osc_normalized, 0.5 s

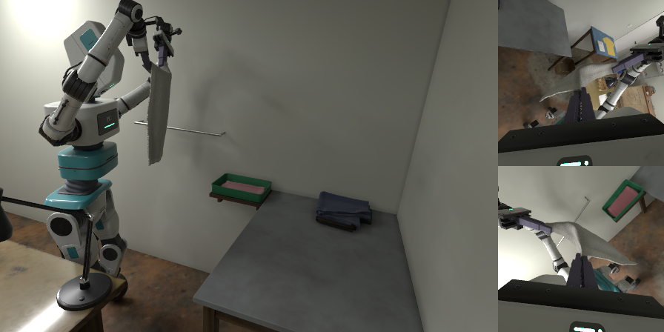R 373 -98 713, -5 73 -68, 29 -65 -71, 3. L 373 105 713, 11 -73 -67, -28 -67 69, 3. Base. Camera 797 -1395 751, 1 95 -32, 100 1 6

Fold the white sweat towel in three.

[0.003, 0.003, 0.000, 0.000, 0.000, 0.000, 1.00, -0.005, 0.004, 0.000, 0.000, 0.000, 0.000, 0.95, 0.000, 0.000, -0.229]
